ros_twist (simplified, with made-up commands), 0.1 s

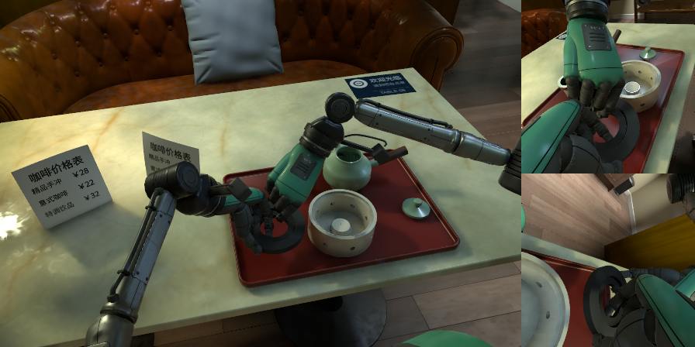R 552 141 86, 31 21 -93, -67 74 -5, 15, tips 16 25 124, 15 65 125, 7 45 63, -10 43 56, -22 42 51. L 503 204 85, -34 -21 -92, -65 76 7, 15, tips 14 -24 125, 15 -64 125, 7 -45 62, -10 -43 56, -22 -42 51. Base. Camera 76 341 651, 70 -23 -67, -35 -94 -4

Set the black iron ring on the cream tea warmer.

right_twist: {linear: {x: -0.012, y: -0.095, z: 0.157}, angular: {x: -0.01, y: 0.01, z: -0.17}}
right_gripper: {position: 0.000}
right_thumb: {thumb_x: 0.000, thumb_y: 0.000, thumb_z: 0.000}
right_index: {index_x: 0.000, index_y: 0.000, index_z: 0.000}
right_middle: {middle_x: 0.000, middle_y: 0.000, middle_z: 0.000}
right_ring: {ring_x: 0.000, ring_y: 0.000, ring_z: 0.000}
right_little: {little_x: 0.000, little_y: 0.000, little_z: 0.000}
left_twist: {linear: {x: 0.001, y: -0.088, z: 0.155}, angular: {x: 0.00, y: 0.01, z: -0.16}}
left_gripper: {position: 0.000}
left_thumb: {thumb_x: 0.000, thumb_y: 0.000, thumb_z: 0.000}
left_index: {index_x: 0.000, index_y: 0.000, index_z: 0.000}
left_middle: {middle_x: 0.000, middle_y: 0.000, middle_z: 0.000}
left_ring: {ring_x: 0.000, ring_y: 0.000, ring_z: 0.000}
left_little: {little_x: 0.000, little_y: 0.000, little_z: 0.000}
cmd_vel: {linear: {x: 0.000, y: 0.000}, angular: {z: 0.00}}
